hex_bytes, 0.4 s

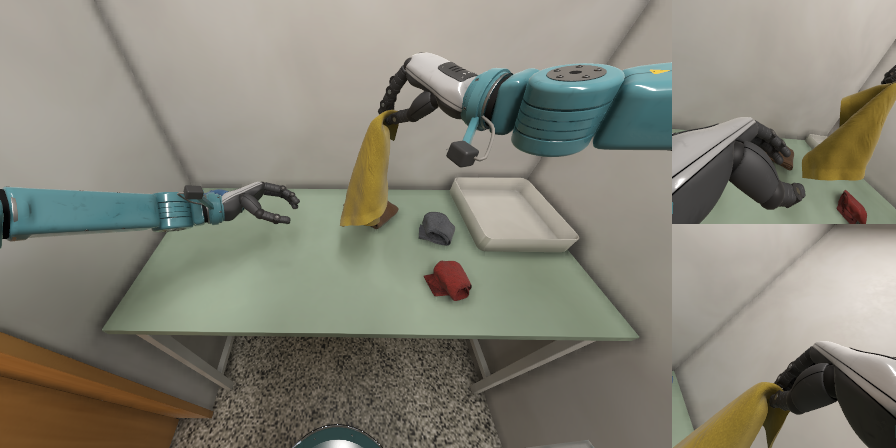R 89 159 412, -40 71 58, -40 -70 59, 0, tips 15 38 126, 22 54 126, 5 53 126. L -104 364 394, 92 34 -20, -21 0 -98, 41, tips 15 -19 124, 22 -75 125, 4 -75 125. Base. Head -5 46. Camera 1365, 0 72 69, 100 0 0

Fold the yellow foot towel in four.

7E5832833800991673FFF800800800800800800800800800800800800800800800931800800800800800800800800800800800800800800
